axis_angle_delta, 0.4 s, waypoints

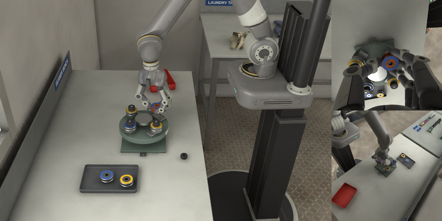R 491 81 133, -7 2 -100, -95 29 7, 41, tips 0 -24 174, 30 18 177, 0 40 178, -30 18 176. Camera 547 1301 949, -7 -82 -57, -100 7 2

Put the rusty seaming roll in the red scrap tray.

position: -0.5 -4.4 3.4; rotation: 0.06 0.03 -1.00 6.2; gripper: 2.5; thumb: 0.0 2.4 -1.0; index: 0.0 -0.9 -0.3; middle: 0.0 -2.2 -0.5; ring: 0.0 -0.8 -0.3
